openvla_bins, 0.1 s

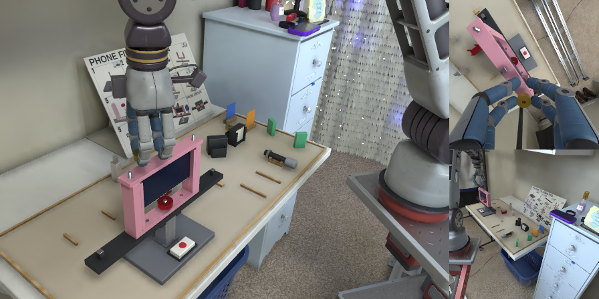R -124 2 619, -8 85 53, 40 51 -76, 8, tips 19 -12 145, 18 11 144, -18 18 146, -18 -19 146. Base. Camera 1429, 7 -85 -52

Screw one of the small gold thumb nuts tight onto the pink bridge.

125 131 126 129 127 127 0 128 131 127 128 124 127 128 123 126 128 132 127 128 128 128
